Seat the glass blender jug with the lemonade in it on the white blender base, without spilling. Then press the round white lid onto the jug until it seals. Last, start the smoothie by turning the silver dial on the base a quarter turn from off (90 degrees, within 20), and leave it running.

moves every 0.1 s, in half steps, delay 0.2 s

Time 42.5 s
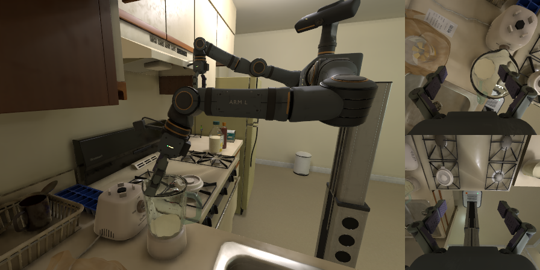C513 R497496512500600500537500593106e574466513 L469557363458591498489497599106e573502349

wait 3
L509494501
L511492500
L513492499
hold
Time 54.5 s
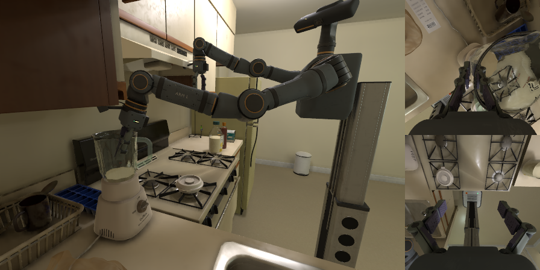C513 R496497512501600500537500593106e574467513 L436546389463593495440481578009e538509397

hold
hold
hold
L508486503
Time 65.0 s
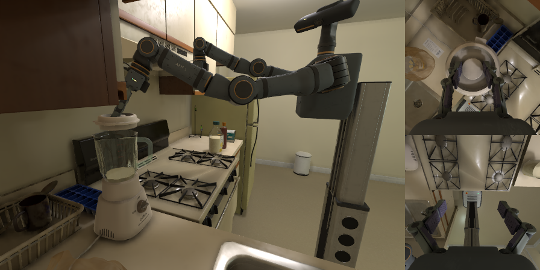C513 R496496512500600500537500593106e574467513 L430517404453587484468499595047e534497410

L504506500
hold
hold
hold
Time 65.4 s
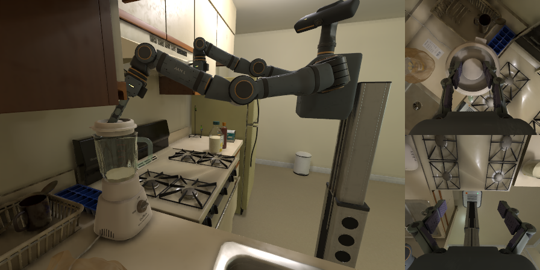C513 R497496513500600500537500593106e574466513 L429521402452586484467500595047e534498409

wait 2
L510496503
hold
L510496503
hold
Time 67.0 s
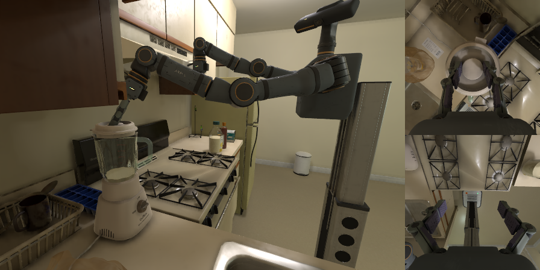C513 R497496512500600500537500593106e574466513 L429523402453587483467500594047e534499409

L507510502
L507510502
L509510501
L509512501
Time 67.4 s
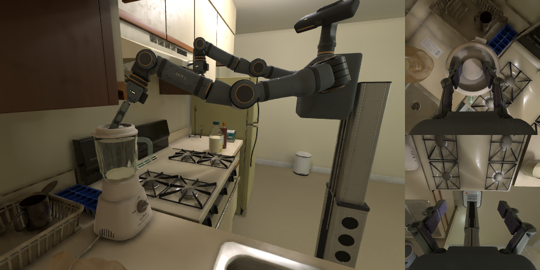C513 R497496513500600500537500593106e574466513 L429526403453586483467500594047e535501409

L509516501
L509520501
L509522501
L509526501
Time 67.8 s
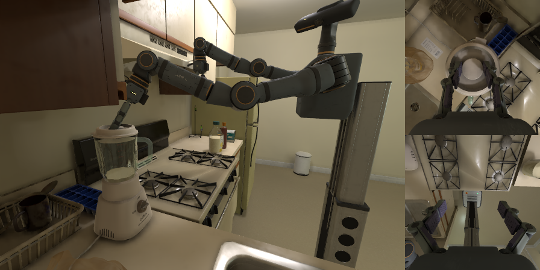C513 R497496513500600500537500593106e574466513 L429526403451586483467500594047e535502409

L509530501
L509534501
L504498500499500498500
L504498500500500496500
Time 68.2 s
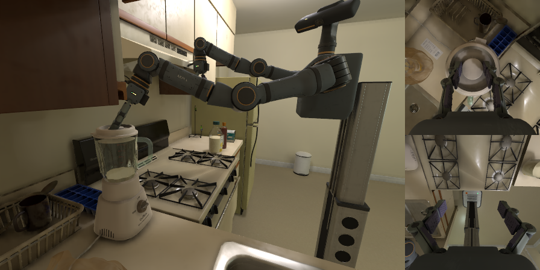C513 R497496513500600500537500593106e574466513 L429526403450585483467499594047e535503408

hold
hold
hold
L506498500
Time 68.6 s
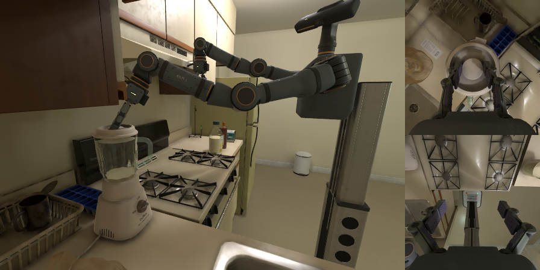C513 R497497512501600500537500593106e574467513 L429526403451586484467499594047e535502409

L506498500499500498510
hold
hold
L507496502499500498500
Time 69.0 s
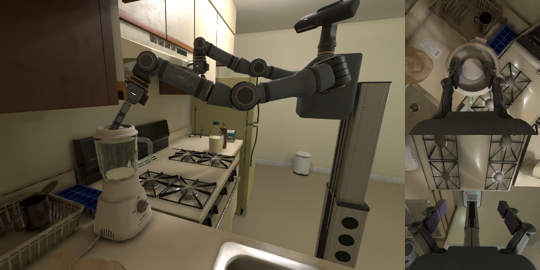C513 R497496513500600500537500593106e574466513 L429526403452586484467499594047e535502409

L507492502
L507476502
L507456497501500502500
L512428480504500509500
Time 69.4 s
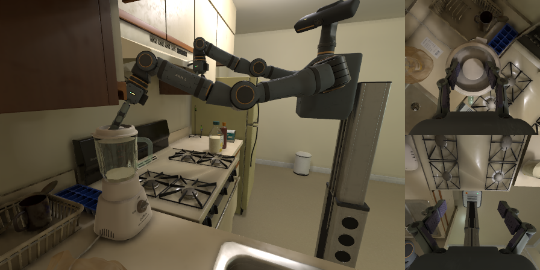C513 R497496512500600500537500593106e574466513 L429526402453586483467500594057e535501409

L517416457507500519500
L527430421512500530500
L535460394515502539500
L543496380518502545500
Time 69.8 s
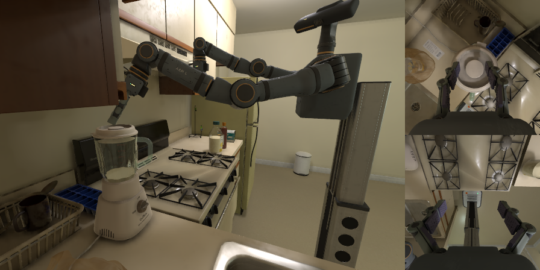C513 R497496513501600500537500593106e574466513 L430516399448584485467496594057e536503403

L545524381518504547500
L545548396518504547500
L543564412518504547500
L539576435518504547500
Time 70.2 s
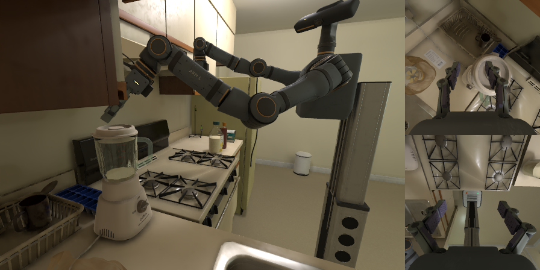C513 R497496512501600500537500593106e574467513 L435516380429570492470480593057e550515376

L534584456519504548500
L530590477519506548500
L526592494520506544500
L523582504517508536500
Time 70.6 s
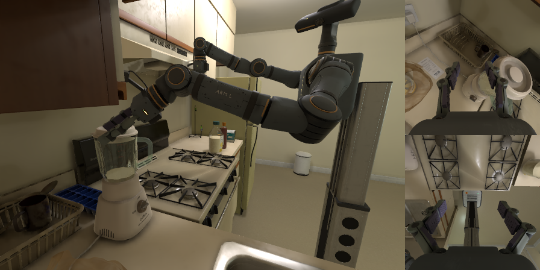C513 R497496512501600500537500593106e574467513 L440528369414550497477465591057e571510353

L519564510513506527500
L516540509509504518500
hold
L512506504501502504500
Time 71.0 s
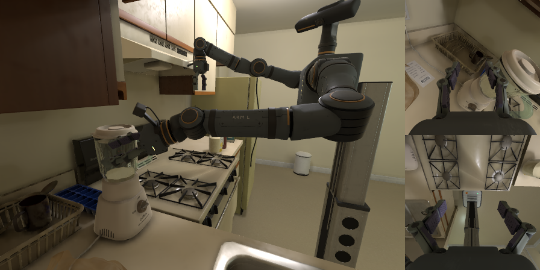C513 R497496512501600500537500593106e574466513 L442541368405532503488454588057e576512351

hold
hold
hold
hold
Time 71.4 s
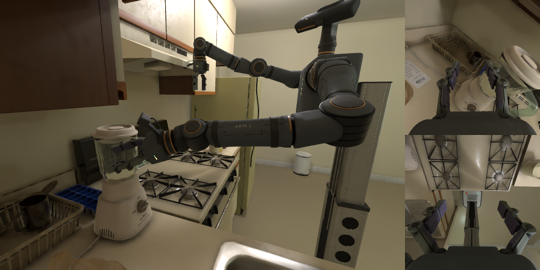C513 R497496512500600500537500593106e574466513 L443542369405530505490452587057e577513351

L510508503504500500500
L513534506518498502500
L522574513536498503500
L534618525553500505500
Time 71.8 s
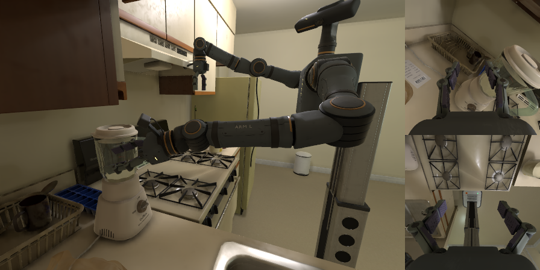C513 R497496512500600500537500593106e574466513 L443544369405530506490450586057e577514351

L552658544568502503500
L571684566575504500500
L588690588578506497500
L598676601574508492500
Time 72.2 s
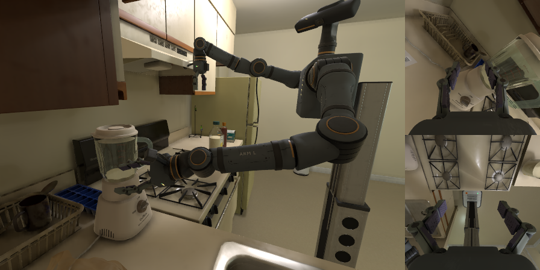C513 R497496512500600500537500593106e574466513 L448566374404524515491425566057e581529359

L595646600563508490500
L577602581546508491500
L550558551528506493500
hold
